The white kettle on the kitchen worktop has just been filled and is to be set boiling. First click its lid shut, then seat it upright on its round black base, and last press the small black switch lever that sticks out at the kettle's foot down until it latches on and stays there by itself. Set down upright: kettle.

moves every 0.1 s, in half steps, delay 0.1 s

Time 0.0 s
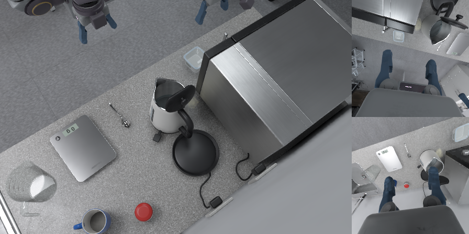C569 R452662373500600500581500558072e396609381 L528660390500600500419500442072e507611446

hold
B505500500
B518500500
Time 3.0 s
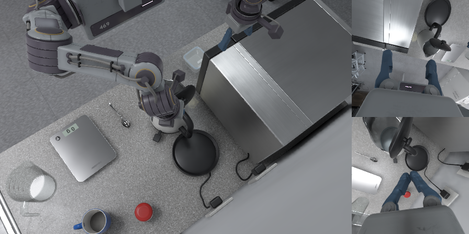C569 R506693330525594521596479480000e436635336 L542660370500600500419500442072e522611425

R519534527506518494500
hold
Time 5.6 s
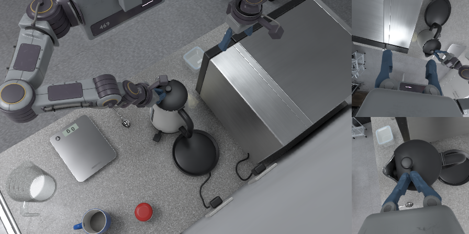C569 R494720356554575538560498420005e407664324 L542660370500600500419500442072e522611426

R501486430534524497540
R505502426538526497540
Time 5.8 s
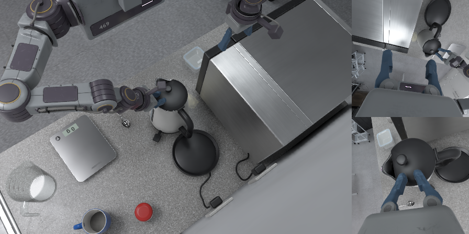C569 R494718351556572541555505416024e404665325 L542660370500600500419500442072e522611426

R507512426540526497540
R509518428540526497535
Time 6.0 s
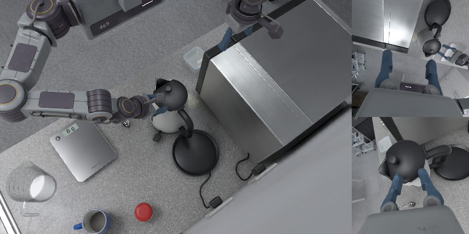C569 R494718345560567544548514414042e403667325 L542660370500600500419500442072e522611426

R514524432540526497500
R524534437542526498500
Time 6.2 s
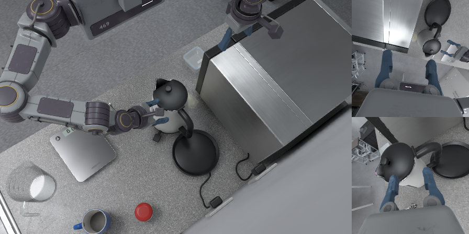C569 R495719339563561547542524413060e403669325 L542660370500600500419500442072e522611426

R536548441542526498500
R554566450542524498500
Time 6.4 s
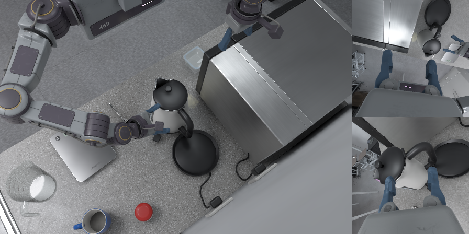C569 R497722334567555550536535413072e405673325 L542660370500600500419500442072e522611425

R565578460542520498500
R565578472536516499500
